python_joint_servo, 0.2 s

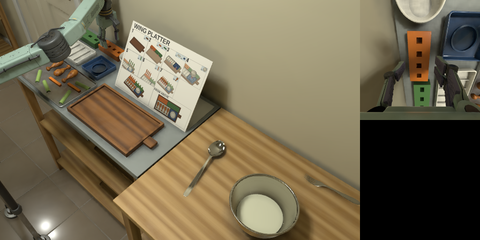R joints 38 106 -92 62 -75 95 117, 861 -61 76, 0 0 -100, -100 3 0, 69. Torso joints 603. Base. Camera 28 -1244 1035, 51 45 -74, 66 -75 0
arm.servo_j([0.655, 1.848, -1.609, 1.087, -1.306, 1.664, 2.038])
arm.gripper.move(0.069)
torso.move(0.603)
base.move(0.000, 0.000, 0.000)

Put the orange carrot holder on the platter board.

arm.servo_j([0.675, 1.842, -1.609, 1.129, -1.319, 1.628, 2.066])
